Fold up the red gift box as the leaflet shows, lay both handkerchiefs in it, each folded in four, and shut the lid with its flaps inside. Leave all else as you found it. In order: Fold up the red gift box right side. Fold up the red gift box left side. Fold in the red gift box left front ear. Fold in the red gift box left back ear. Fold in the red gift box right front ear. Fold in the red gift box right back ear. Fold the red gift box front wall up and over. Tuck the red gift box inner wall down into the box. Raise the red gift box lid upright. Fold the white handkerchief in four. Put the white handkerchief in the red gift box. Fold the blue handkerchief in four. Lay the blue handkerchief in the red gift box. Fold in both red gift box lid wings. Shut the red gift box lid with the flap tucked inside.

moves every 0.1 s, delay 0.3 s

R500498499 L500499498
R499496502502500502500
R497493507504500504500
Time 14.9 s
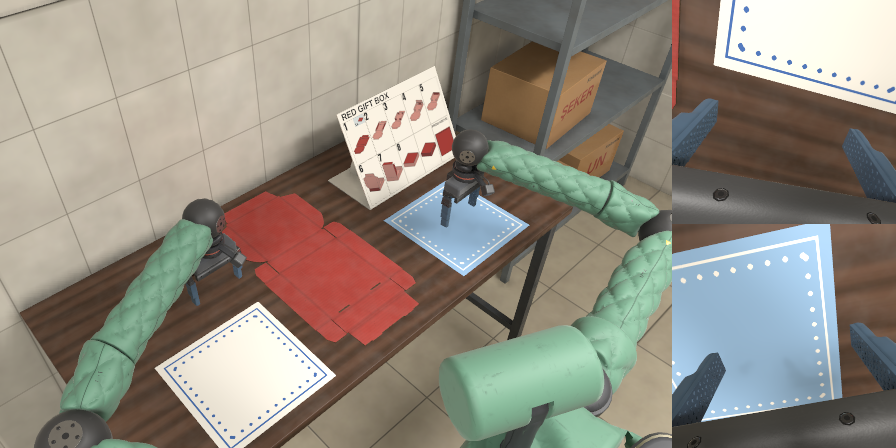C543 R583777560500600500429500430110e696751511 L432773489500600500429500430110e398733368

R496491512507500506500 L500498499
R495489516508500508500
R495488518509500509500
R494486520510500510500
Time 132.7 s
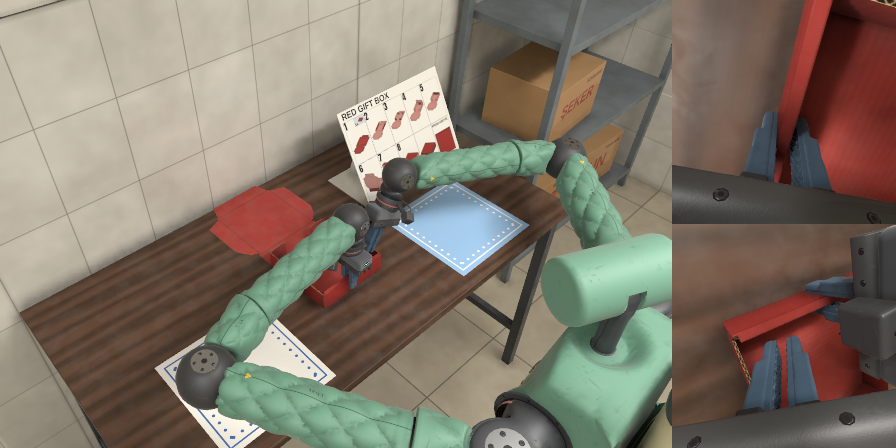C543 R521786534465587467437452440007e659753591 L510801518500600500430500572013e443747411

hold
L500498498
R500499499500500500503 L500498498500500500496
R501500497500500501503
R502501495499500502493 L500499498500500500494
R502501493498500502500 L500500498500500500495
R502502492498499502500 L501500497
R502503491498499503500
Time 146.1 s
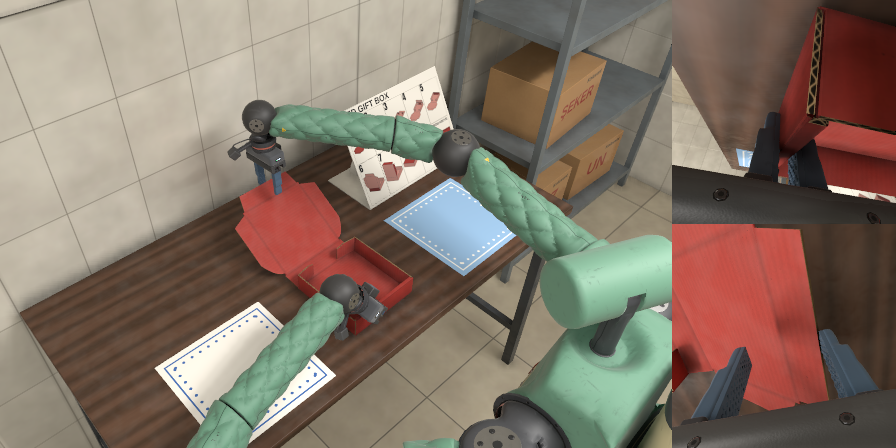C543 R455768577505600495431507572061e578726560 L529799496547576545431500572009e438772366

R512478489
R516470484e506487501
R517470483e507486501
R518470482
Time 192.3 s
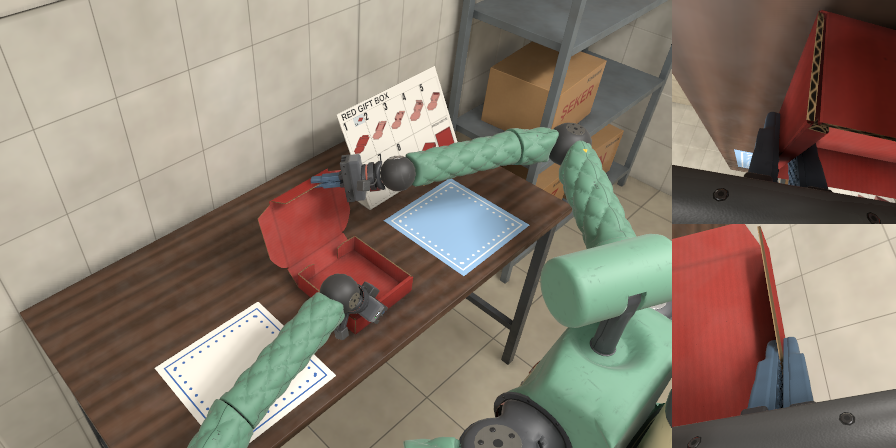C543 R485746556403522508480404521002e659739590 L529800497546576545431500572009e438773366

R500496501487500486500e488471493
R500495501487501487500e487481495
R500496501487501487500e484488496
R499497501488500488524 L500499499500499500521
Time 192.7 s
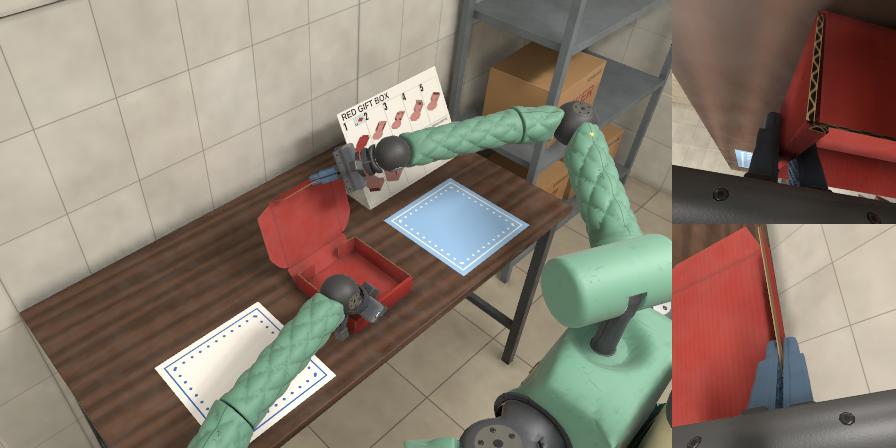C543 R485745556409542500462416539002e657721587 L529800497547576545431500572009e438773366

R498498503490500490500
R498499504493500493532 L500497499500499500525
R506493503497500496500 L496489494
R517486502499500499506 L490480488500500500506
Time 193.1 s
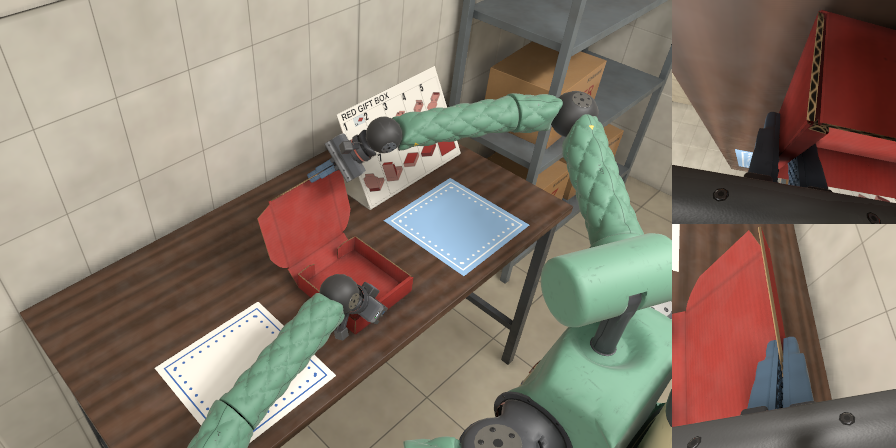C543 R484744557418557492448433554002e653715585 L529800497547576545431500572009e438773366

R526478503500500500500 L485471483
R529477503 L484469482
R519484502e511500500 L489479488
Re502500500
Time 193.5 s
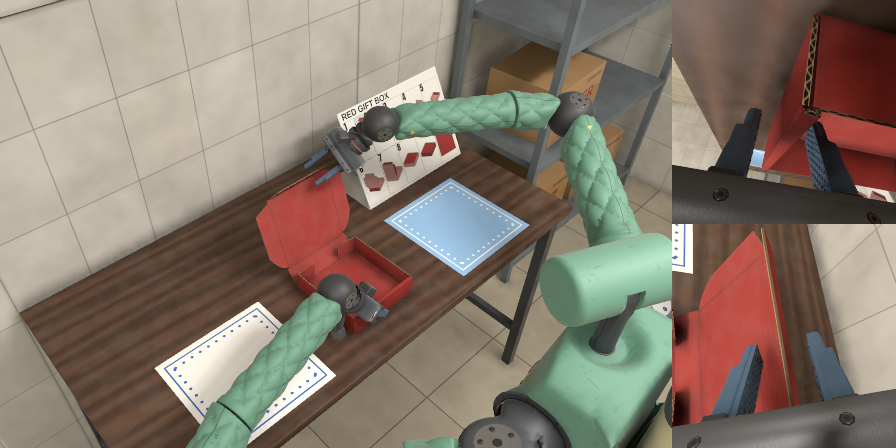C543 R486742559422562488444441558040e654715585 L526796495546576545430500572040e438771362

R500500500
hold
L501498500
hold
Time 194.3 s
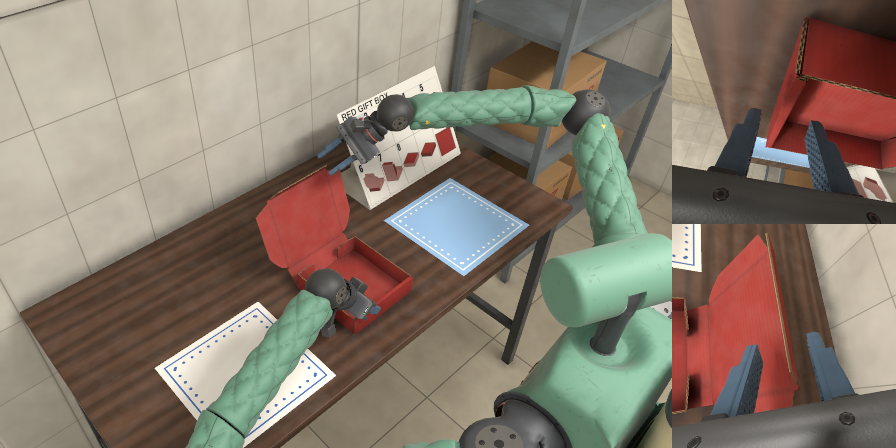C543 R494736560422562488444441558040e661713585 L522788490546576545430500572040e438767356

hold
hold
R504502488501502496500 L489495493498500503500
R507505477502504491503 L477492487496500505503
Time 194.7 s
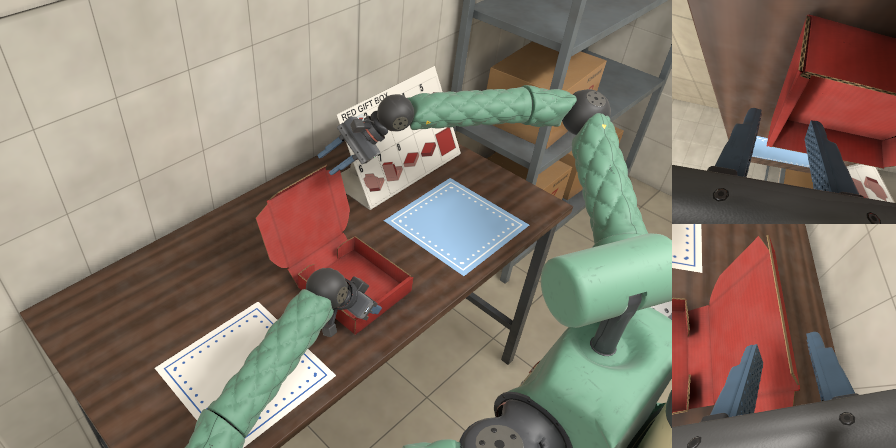C543 R494736559422562488444441558040e661713585 L522788490546576545430500572040e438767356

R507506470502505489500 L469490482495500506500e501487482
R507508470502505488500 L468492482495501505504e502488484
R506511469502505487500 L467492482494501506500
R505511469502505487500 L466493482494501506500
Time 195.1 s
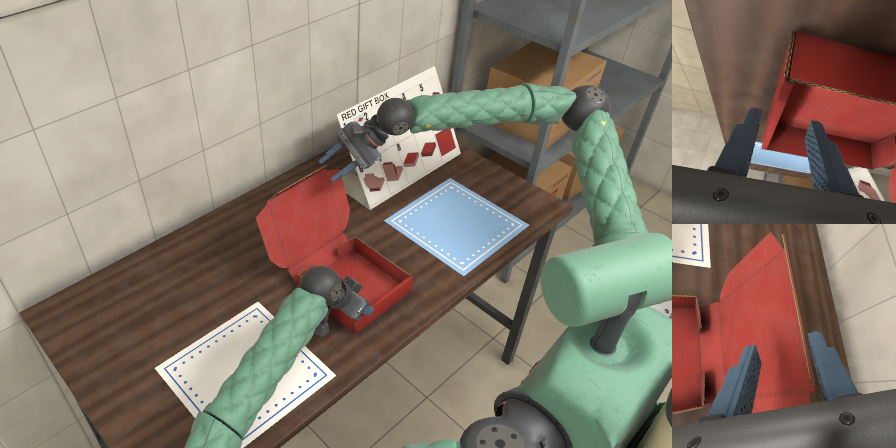C543 R495737554427568491441444559043e660710584 L516786487543580542430500572042e439765353

R503512467502505487500e469476488 L465494481494500507500
R502512466502506487503 L464495480494500507503
R500512465501505487500 L465497479495500506500
R497513464500504489500 L464499479495500505500
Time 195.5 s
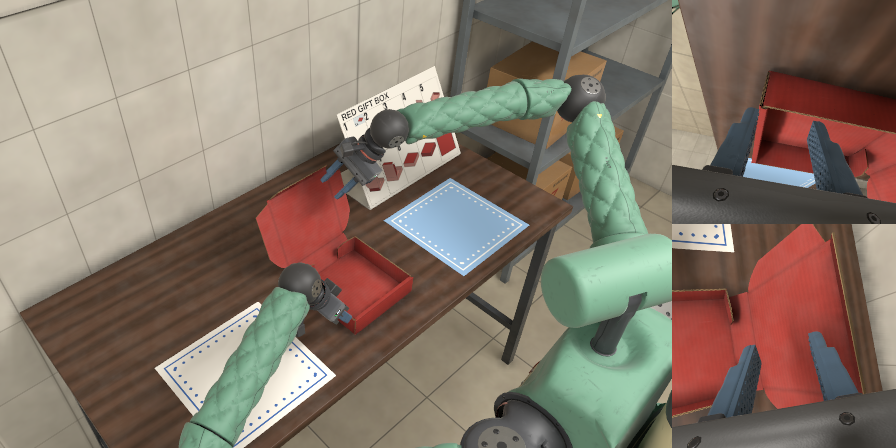C543 R497742541439580498437453562043e653700580 L502783479537586535431500573044e440760345

R494514461499503490500 L464500479495500505500e504496480
R492514458498503490500e456489485 L463500478495500505500e505495482
R490514457498503490500e453488483 L463500478495501505500e505497482
R488514455498503491504e449489481 L462500477496501505503
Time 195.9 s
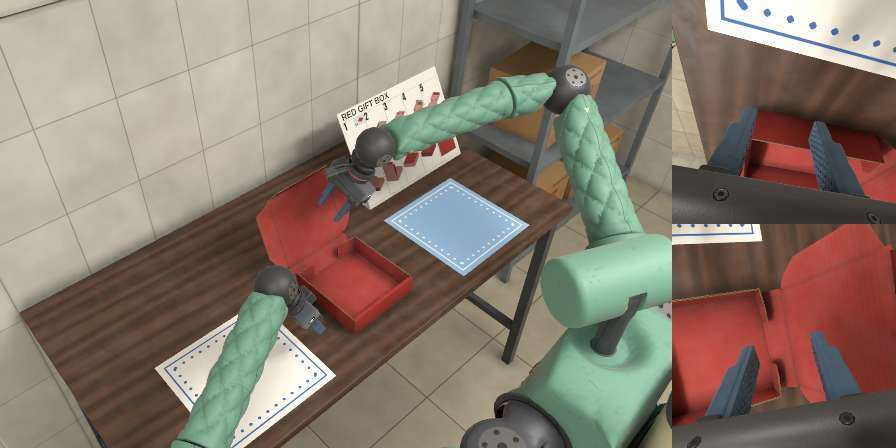C543 R496748526454589503434464566046e640691574 L486783470530591529431500573047e441757336

R486519455498503490500e448498481 L462502477496500505500
R485518457498503490505e447501480 L461501477495500505500
R486518461498503491500e450504480 L463501478495500505500
R487520464497503491500e452507480 L463502477495500506500
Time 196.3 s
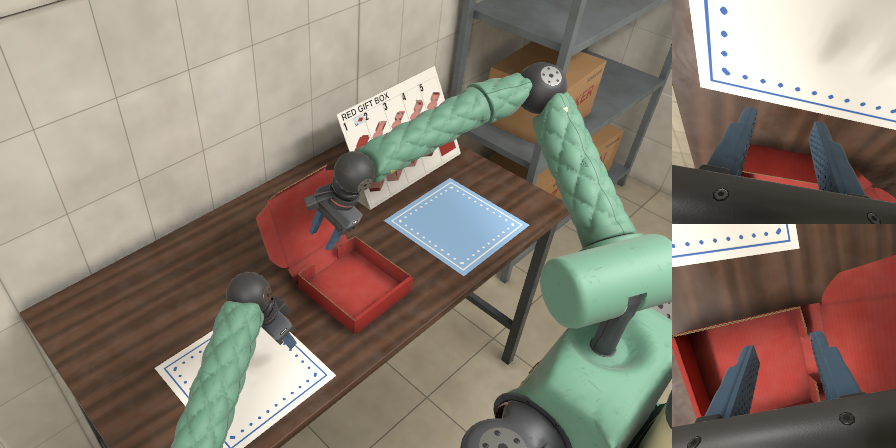C543 R491755508467594502433475569046e623685567 L470784461524594523432500573049e444755327

R487522470498502491500e454510482 L464502477495500506500
R487524474498502491500e456513483 L465502477495500505500
R488526480499501493500 L468502479496500505500
R489529482500500495503 L468503479496500505503
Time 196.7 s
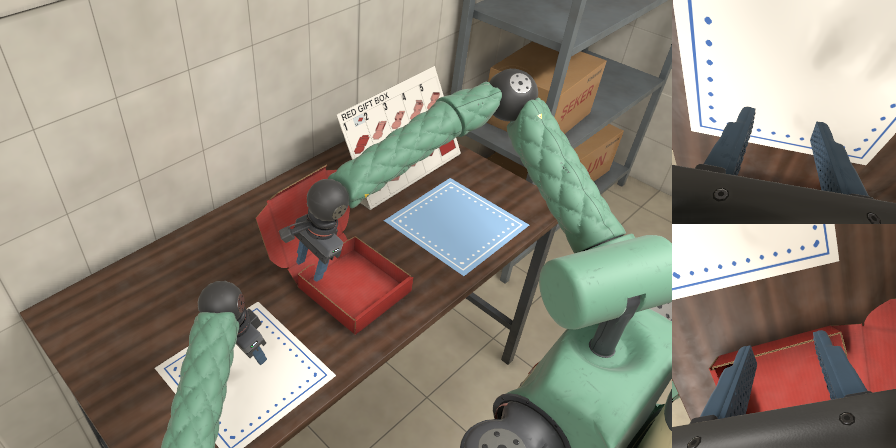C543 R485763492481598500433487573051e604684558 L454785451517597516432500573050e447754320

R491531485500500496500 L470504480495500505500
R492533486500500496500 L472507481495500505500
R492536488500500496500 L474513481495500506500
R493536490500500496500e470523489 L476518481495500506500
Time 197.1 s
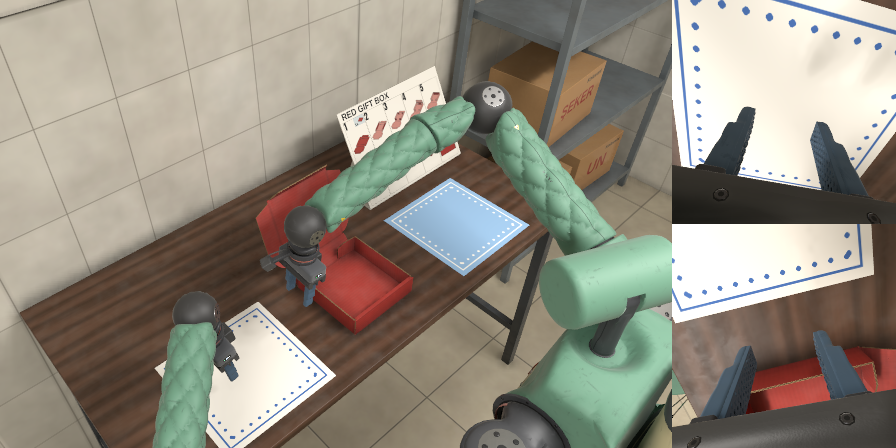C543 R479775484491600500433494574051e589689552 L440787442511599510432500573050e449754314

R495538491500500496500e471524489 L477521482495500506500
R496534493500500497500 L480520484496500505500
R498521496500500498500 L489512491497501504500
L497503497
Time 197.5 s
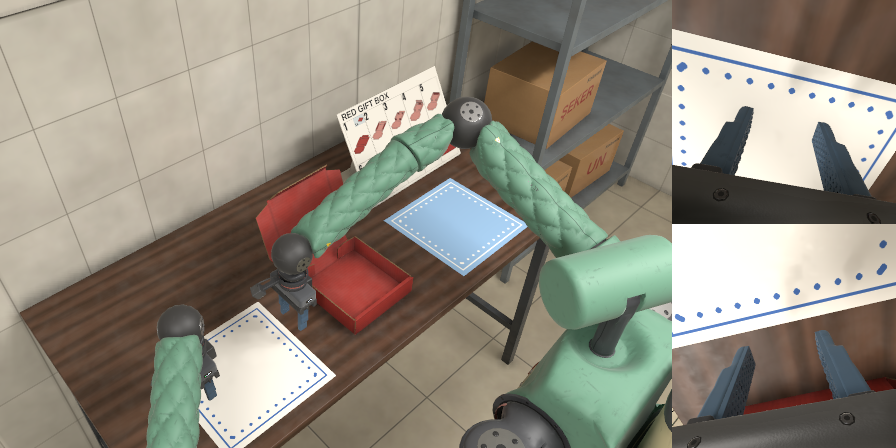C543 R476791479497600500433499574054e578696548 L428794434504600503432500573053e451755310

hold
R502498500
hold
hold
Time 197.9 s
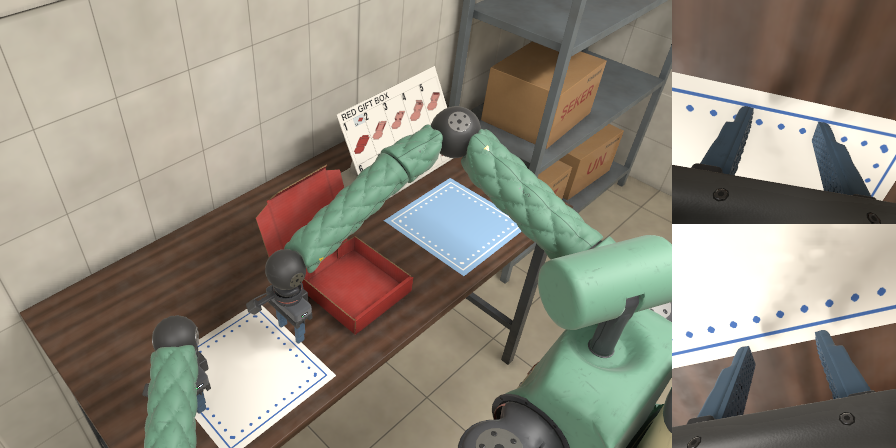C543 R474799477500600500433500574054e573701546 L424798431500600499433500574053e452756309

R500499501
R500500501 L501499500
hold
hold
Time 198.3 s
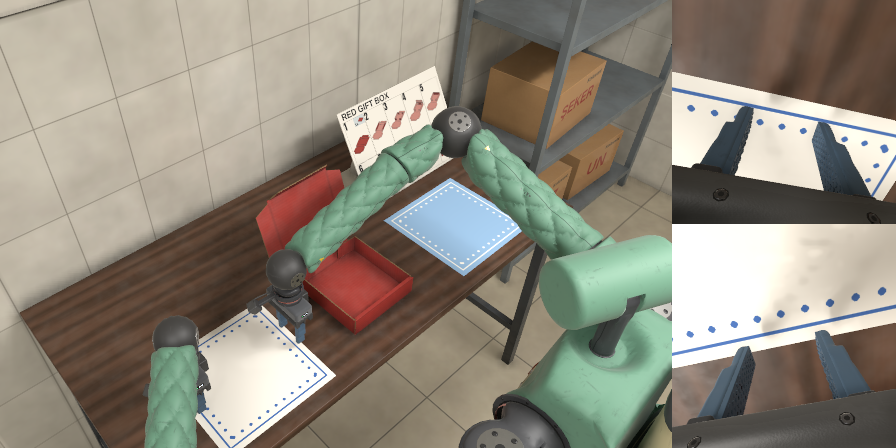C543 R474799477500600500433500574054e573701546 L424798431500600500433500574053e452756309

L501498500
hold
R501500500 L501500500
R501505500 L501504500
R501509500 L500509499
R502510500 L500510499
R502509500 L500509499
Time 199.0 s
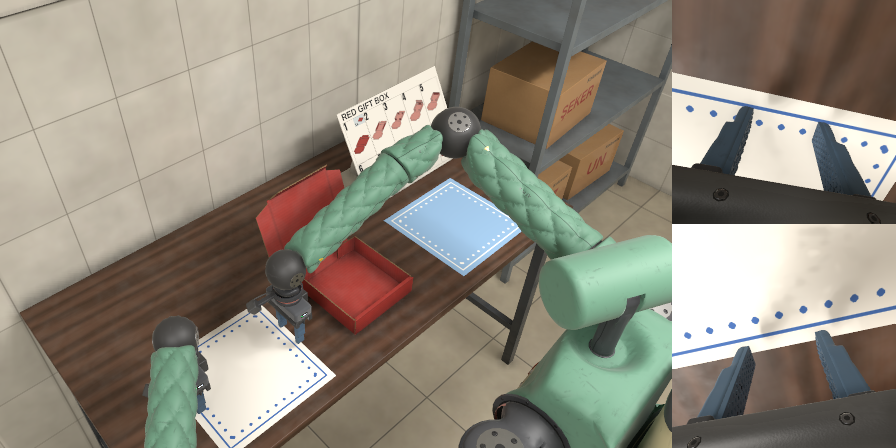C543 R474799477500600500433500574054e573702546 L424799431500600500433500574053e452756309

R501506501 L501506500
R501504501 L501504500
R501503500 L501503500
R502502500 L501503500
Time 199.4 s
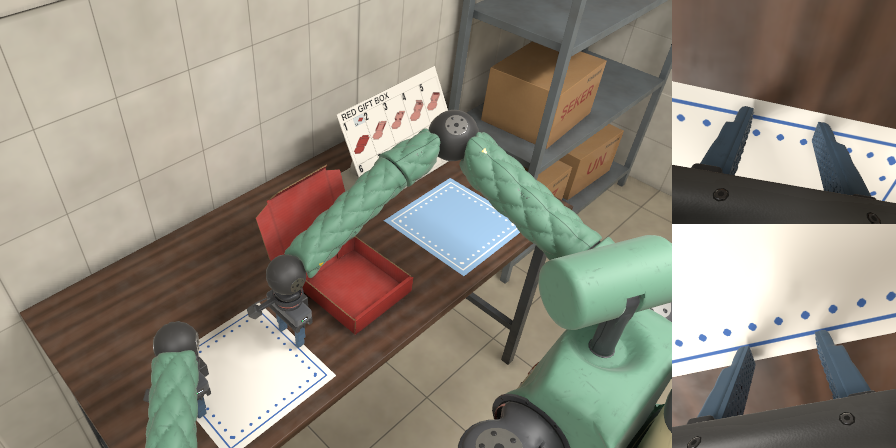C543 R474804477500600500433500574054e572704546 L423803431500600500433500574053e452757308

hold
hold
R501502500500500500492 L501501500500499500494
hold
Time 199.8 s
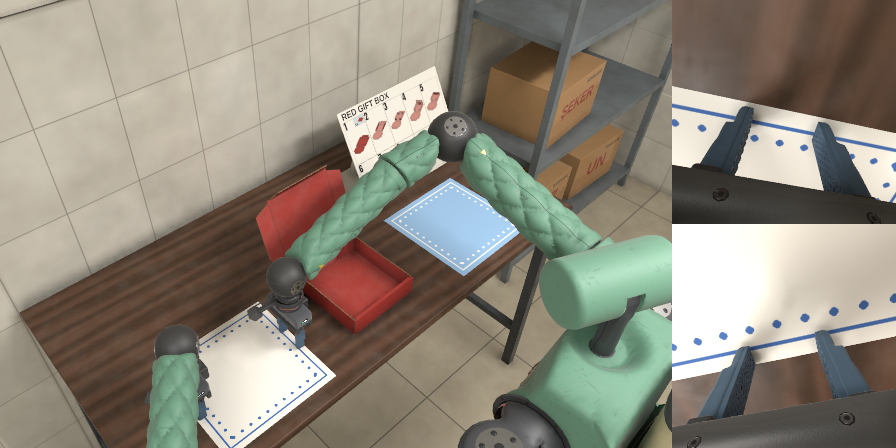C543 R474805478500600500433500574054e571705546 L423805431499600500433500574053e452757308

L501501500500500500500
hold
hold
R501502500500500500497 L501501500500500500495
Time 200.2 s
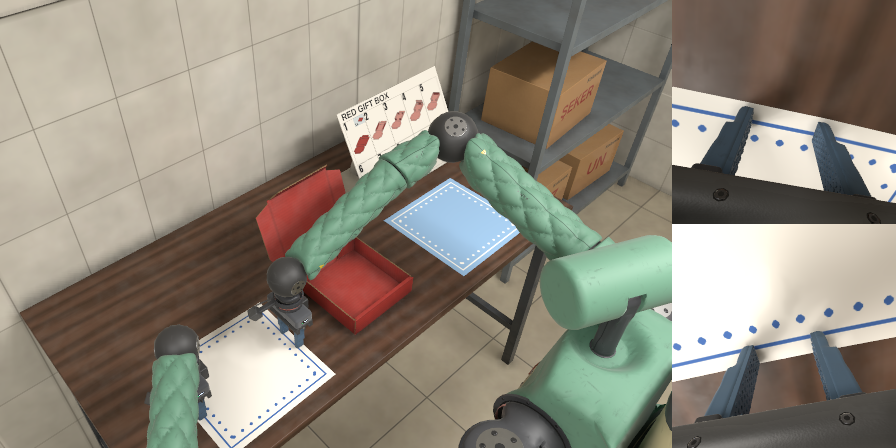C543 R474805478500600500433500574047e571705546 L423805431500600500432500573048e452757308

hold
R501502499500500500493 L501501500500500500495
hold
R502502500500500500496 L501501500500500500494
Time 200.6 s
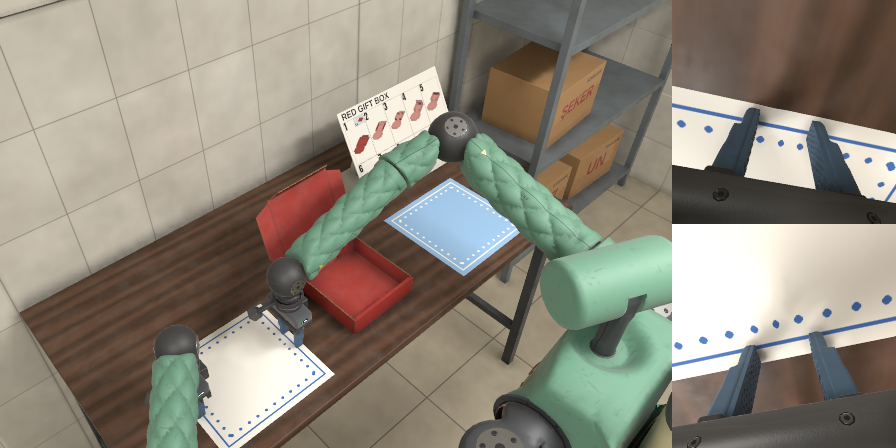C543 R474805478500600500433500574044e571705546 L423805431500600500432500574043e452757308

hold
R502502500500500500494 L502501500500500500495
hold
R501502500500500500494 L501501500500500500495
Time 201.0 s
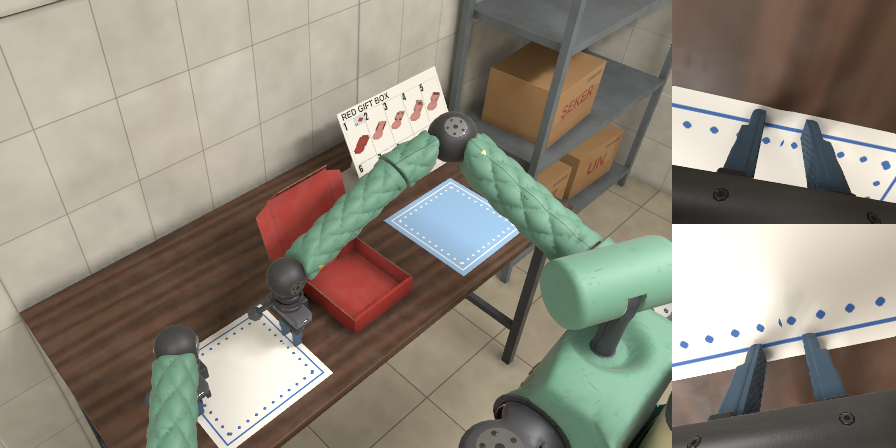C543 R474805478500600500433500574033e571705546 L423805431500600500432500574032e452757308

hold
R502502500500500500495 L501501500500500500494
hold
R502502500500500500495 L501501499499500500495
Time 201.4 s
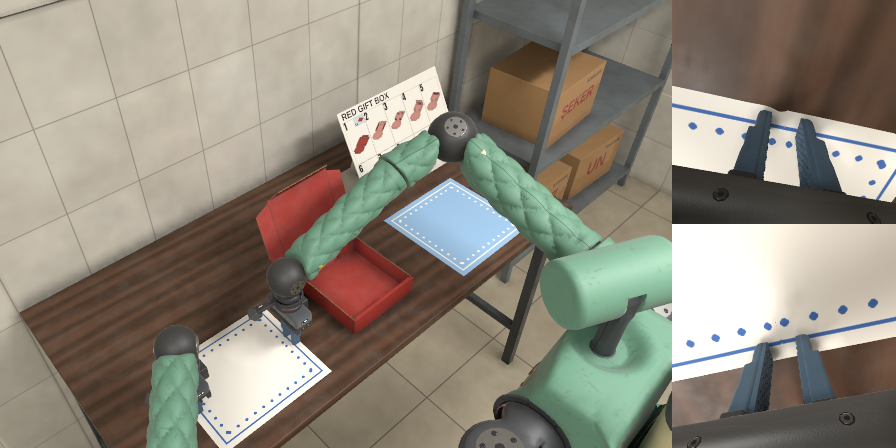C543 R474805478500600500433500574022e571705546 L423805431500600500432500574023e452757308

hold
L501501500
R501502500500499500493 L501501500500500500494
R501502500500499500493 L501501500500500500494
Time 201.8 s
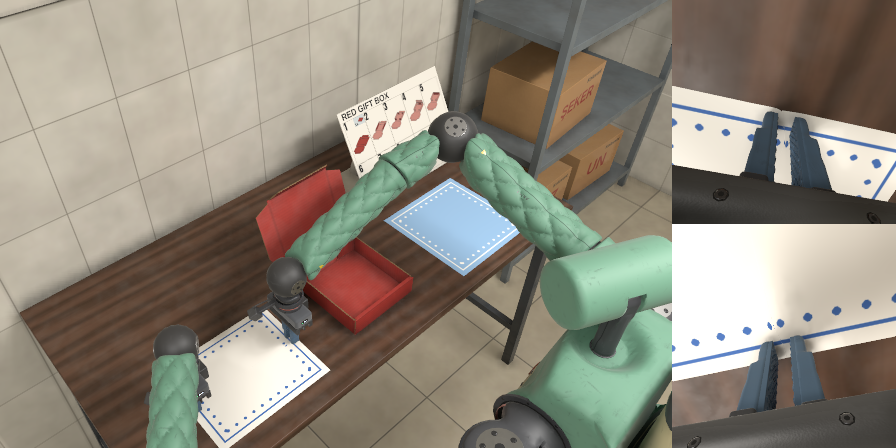C543 R474805478500600500433500574013e571705546 L423805431500600500433500574013e452757308

R501502500500500500495 L501501499500500500495
hold
hold
hold
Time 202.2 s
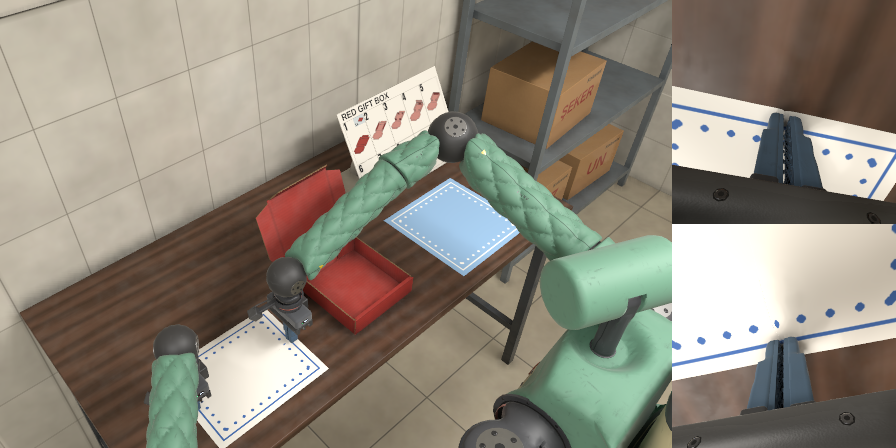C543 R474805478500600500432500574000e571705546 L423805431500600500433500574000e452757309

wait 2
R502500500 L501499500
R502499500 L501498500
R501497500 L501496500
R502495500 L502494500
R502492500 L502491500
R502490500 L502489500
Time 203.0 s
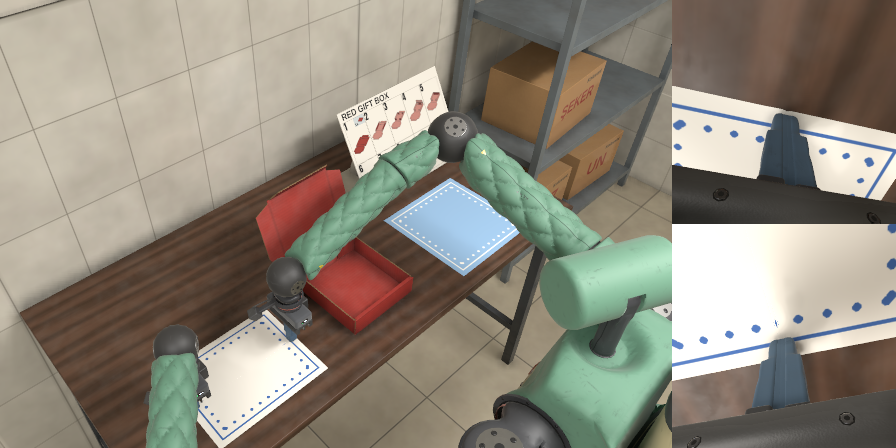C543 R474805478500600500432500574000e571705546 L423805431500600500433500574000e452757308

R501489500 L502488500
R501489500e496503498 L502489500e498496504
Re496500496 L501493500
L501496500
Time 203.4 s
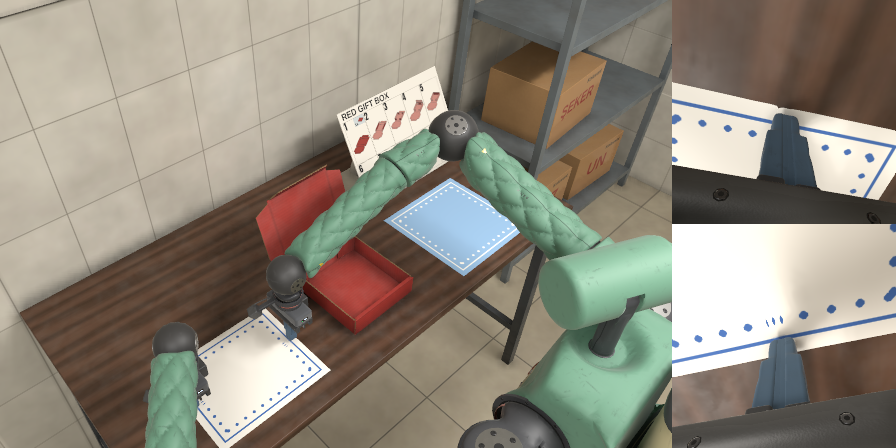C543 R474803478500600500432500574000e572704546 L423803431500600500433500574000e452757308

R501499499
hold
hold
hold
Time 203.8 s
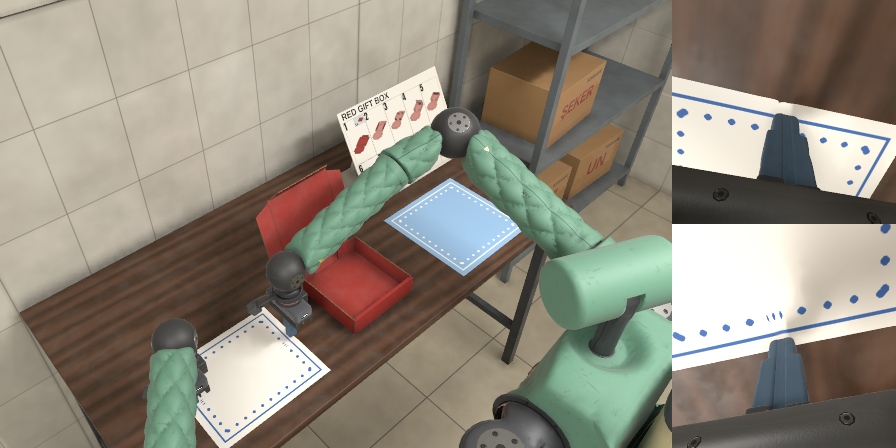C543 R474800478500600500432500574000e572702546 L423800431500600500433500574000e452756309

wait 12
R501498500
R501498499500500500512 L502498501500500501512
R499501496 L504500503
R497503493500500500523 L508502505500500500523
R495505491 L509504506
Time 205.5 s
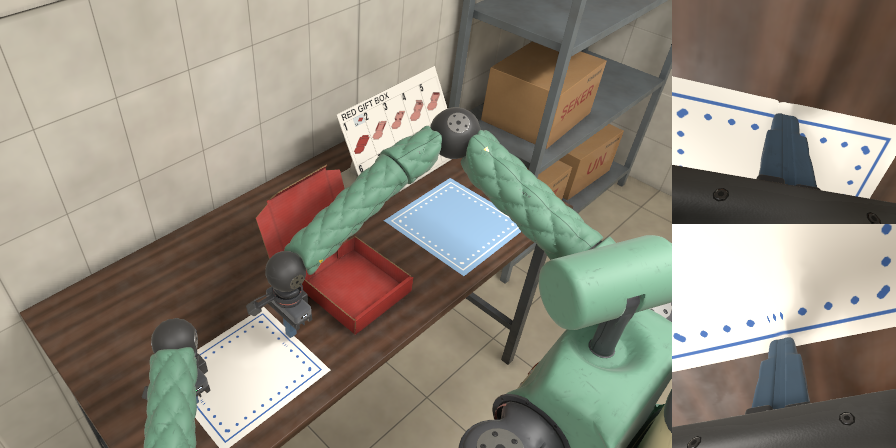C543 R474800477500600500432500574000e572702546 L423800431500600500433500574000e452756309

R495505491 L509504506
R498505494 L507505504
R500505498 L504505502
R502504500 L501504501
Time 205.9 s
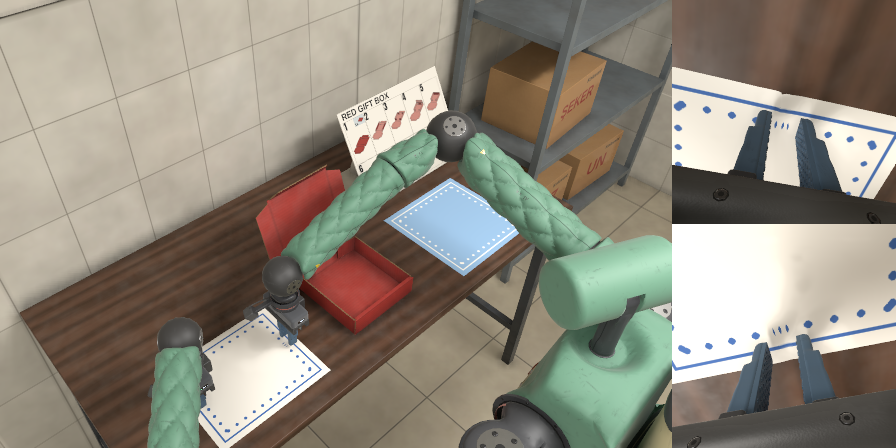C543 R472802475500600500433500574023e570703544 L426802433500600500432500574023e451756310

R502503500 L501503500
R501502501 L501503500
R501502500 L501503500
L501501500
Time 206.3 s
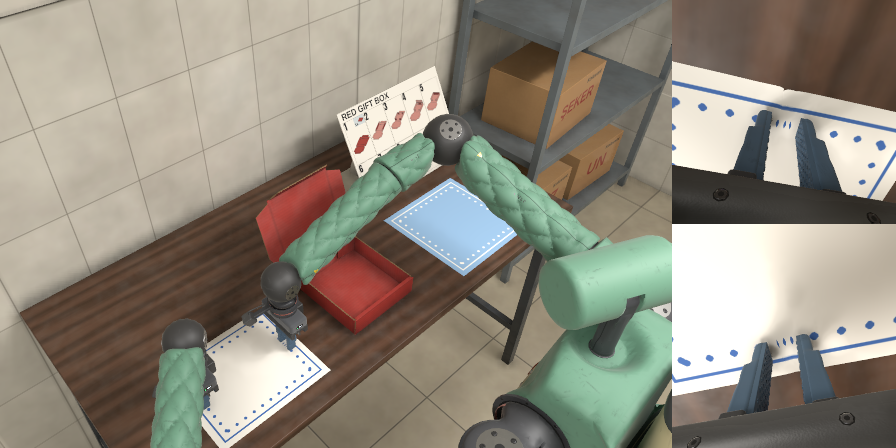C543 R472805474500600500433500574023e568704543 L427804434500600500433500574023e451757310

R501502500500500500505 L501501500500500500505
hold
hold
hold
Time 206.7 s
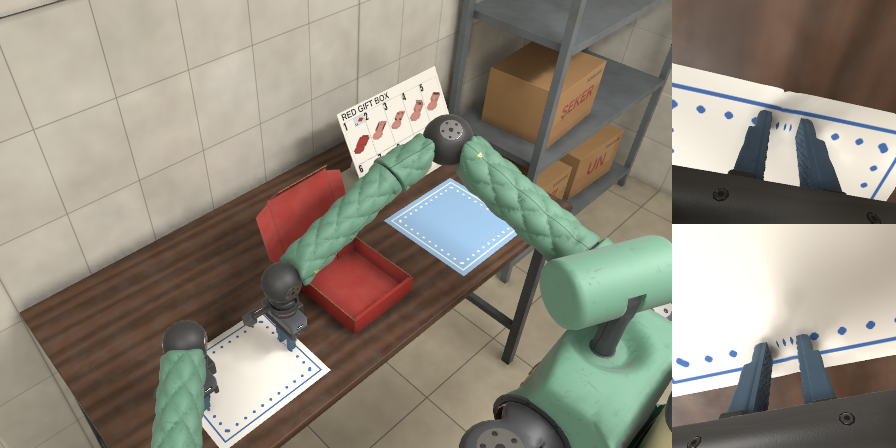C543 R472805474500600500433500574023e568705543 L427805434500600500432500574023e451757310

R501502500500500500505 L501501500500500500505
hold
R501502500500500500506 L501501500500500500506
hold
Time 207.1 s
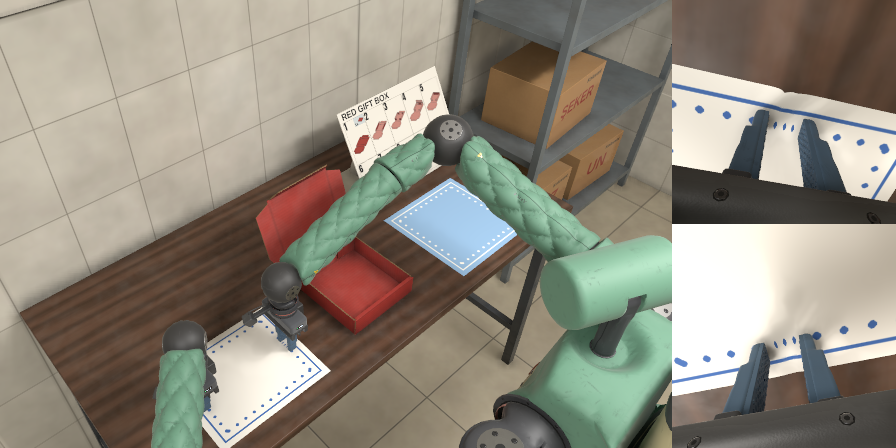C543 R472805474500600500433500574032e568705543 L427805434500600500432500574032e451757310

R502502500500500500505 L501501500500500500505
hold
R501502500500500500506 L501501500499500500506
hold
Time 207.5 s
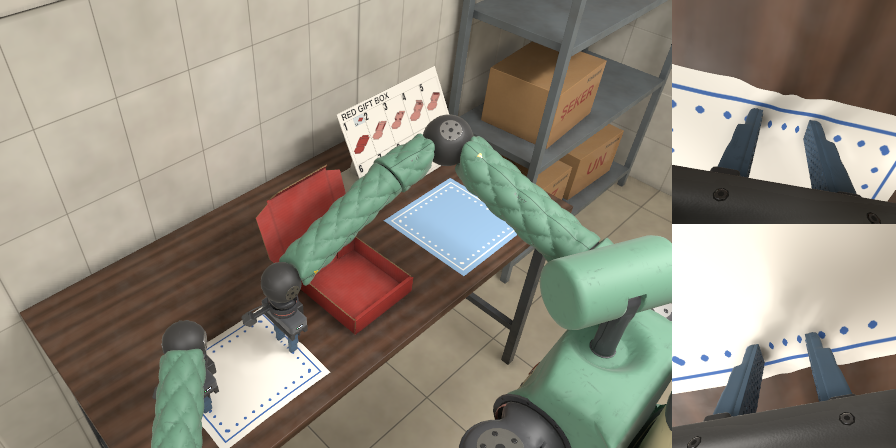C543 R471805474500600500433500574042e568705543 L427805434500600500432500574042e451757310

R502502500500500500505 L501501500500500500506
hold
R502502500500500500506 L501501499500500500505
hold
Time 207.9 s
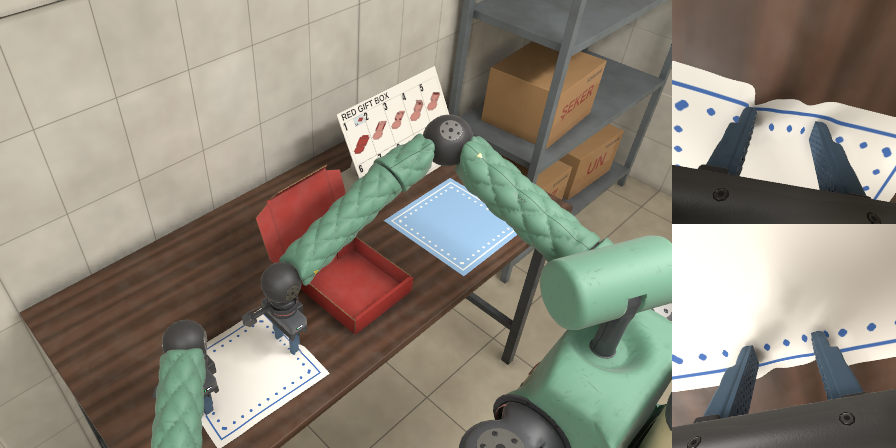C543 R471805474500600500433500574052e568705543 L427805434500600500432500574053e451757311

R501502501500500500506 L501501500500500500505
L501501500
R502502500500500500506 L501501500499500501506
hold
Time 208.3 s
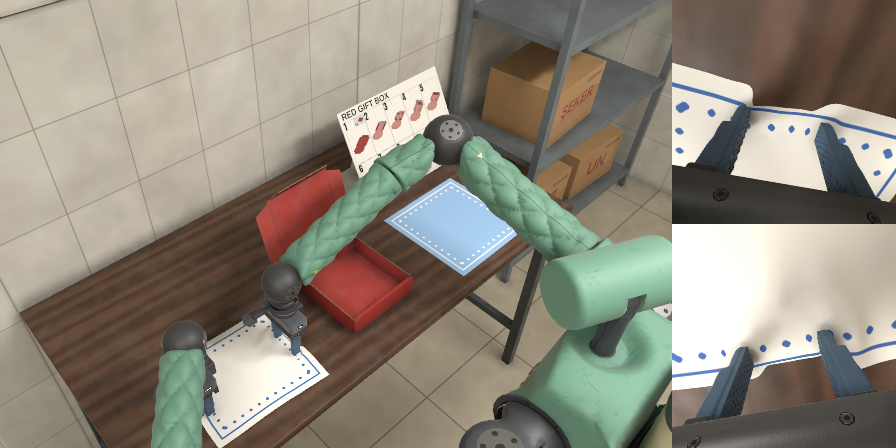C543 R472805474500600500433500574062e568705543 L427805434500600500433500574062e451757310

R502502501500500500504 L501501500500500500504
hold
hold
hold
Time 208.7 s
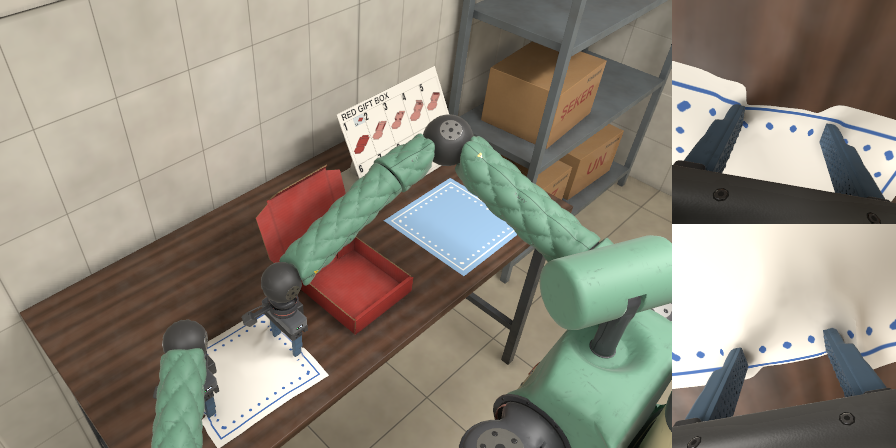C543 R471805474500600500433500574070e568705543 L427805434500600500433500574070e451757311

hold
hold
R501501500500500500495 L501500499500500500495
R501501500500500500490 L501500499500500500490
R502501500500500500490 L501500500500500500490
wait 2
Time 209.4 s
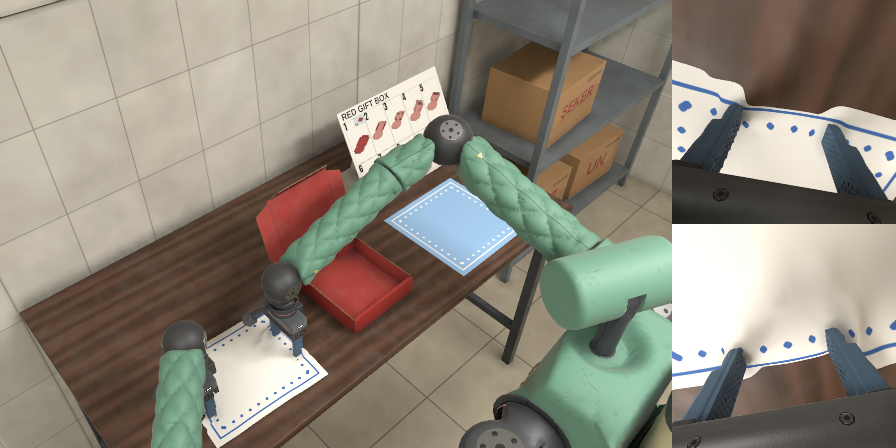C543 R471805474500600500433500574062e568705543 L427805434500600500433500574070e451757310

R502501501500500500497 L501500500499500501497
hold
L501500500500500500500
hold
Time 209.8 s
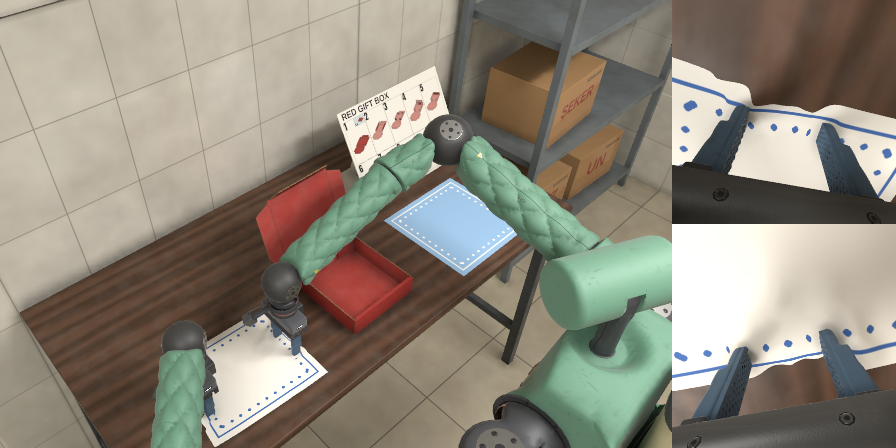C543 R471805474500600500433500574061e568705543 L427805434500600500433500574061e451757310

hold
hold
R501501500500500500496 L502500500500500500496
hold
